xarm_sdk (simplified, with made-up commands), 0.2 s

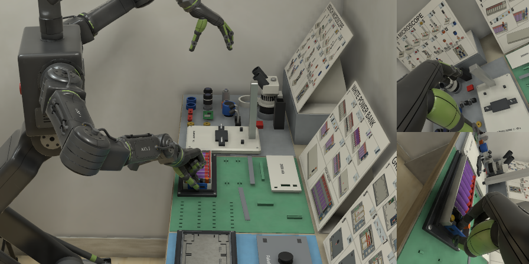R 394 -237 819, 50 -6 -86, 29 95 10, 3, tips 15 32 125, 17 56 126, 6 44 67, -10 40 58, -22 40 54. L 490 67 1117, 0 0 -100, -100 0 0, 96, tips 15 12 123, 21 -106 124, 4 -106 125, -13 -107 122, -28 -104 102. Base. Camera 112 -1842 1743, 16 89 -43, 98 -17 1
right.set_servo_cartesian([394.0, -237.2, 819.2, 173.3, 29.4, 160.0])
right.set_gripper_position(26)
right.move_thumb(15.1, 31.8, 124.6)
right.move_index(16.8, 55.9, 125.9)
right.move_middle(6.4, 43.6, 67.0)
right.move_ring(-9.8, 40.5, 58.2)
right.move_little(-21.8, 40.3, 54.0)
left.set_servo_cartesian([490.0, 66.8, 1116.5, 179.9, 0.1, -89.9])
left.set_gripper_position(850)
left.move_thumb(15.1, 12.0, 123.1)
left.move_index(21.1, -105.7, 124.2)
left.move_middle(4.0, -106.2, 125.3)
left.move_ring(-12.5, -106.9, 121.5)
left.move_little(-28.1, -104.4, 102.2)
base.move(0.0, 0.0, 0.0)

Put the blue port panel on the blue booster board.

right.set_servo_cartesian([394.4, -236.8, 819.2, 173.2, 29.5, 160.0])
right.set_gripper_position(40)
right.move_thumb(14.8, 33.5, 124.2)
right.move_index(15.6, 62.1, 125.4)
right.move_middle(6.4, 43.7, 70.2)
right.move_ring(-9.9, 40.9, 62.2)
right.move_little(-20.9, 39.5, 58.2)
left.set_servo_cartesian([490.1, 67.2, 1116.6, 180.0, 0.1, -89.9])
base.move(0.0, 0.1, 0.0)
